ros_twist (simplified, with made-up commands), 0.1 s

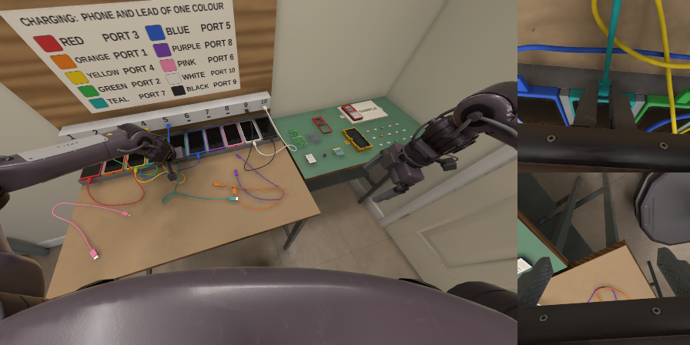R 409 -360 177, 3 25 -97, -99 12 0, 110. L 600 353 48, 48 15 -86, -29 96 0, 11. Base. Head 0 55. Camera 124 -2 638, 57 0 -82, 0 -100 0

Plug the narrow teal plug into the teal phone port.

right_twist: {linear: {x: 0.000, y: 0.000, z: 0.000}, angular: {x: 0.00, y: 0.00, z: 0.00}}
right_gripper: {position: 0.110}
left_twist: {linear: {x: 0.016, y: 0.004, z: -0.001}, angular: {x: 0.00, y: 0.00, z: 0.02}}
left_gripper: {position: 0.000}
cmd_vel: {linear: {x: 0.000, y: 0.000}, angular: {z: 0.00}}
head: {pan: 0.00, tilt: 0.00}
